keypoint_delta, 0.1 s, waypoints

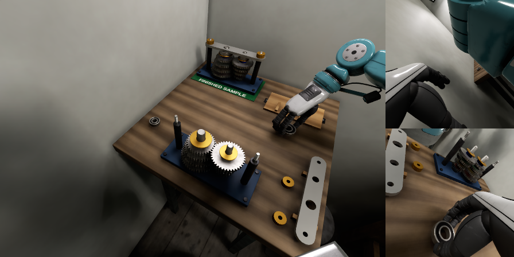R 288 410 352, 0 100 0, -95 -1 -31, 38, tips 15 19 124, 24 72 125, 7 72 125. L -360 226 -131, 10 88 47, -20 48 -85, 96, tips 15 12 123, 21 -106 124, 4 -106 125. Base. Head -16 50. Camera 432, 0 76 65, 100 0 0

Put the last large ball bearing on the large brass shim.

R450450480486500496514500504t501521495i499490498m500489497 L500500500500501499498502500 B500500500 E501500
